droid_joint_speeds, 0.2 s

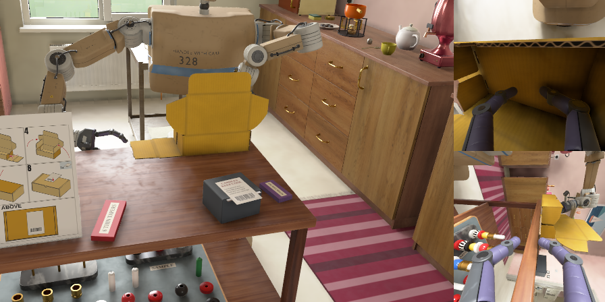R joints 52 64 -87 67 -13 75 38, 383 -315 786, 13 98 -15, 1 15 99, 30, tips 0 -24 146, 0 23 147. L joints 107 14 -108 106 -50 -6 101, 410 19 828, 22 -37 -90, -11 91 -40, 37, tips 0 25 145, 0 -28 146. Torso joints 391. Base. Camera 1841 -256 1497, -88 19 -44, 18 98 6

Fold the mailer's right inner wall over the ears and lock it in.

[-0.43, -0.48, 0.31, -0.52, 0.19, 0.25, -0.02, 0.76, 0.000, 0.000, 0.000, 0.000, 0.000, 0.000, -0.01, -0.02, 0.00, 0.00, -0.02, -0.04, 0.06, 0.67, 0.000, 0.008, 0.005, 0.000, 0.000, 0.000, 0.000, 0.000, 0.000, 0.00]
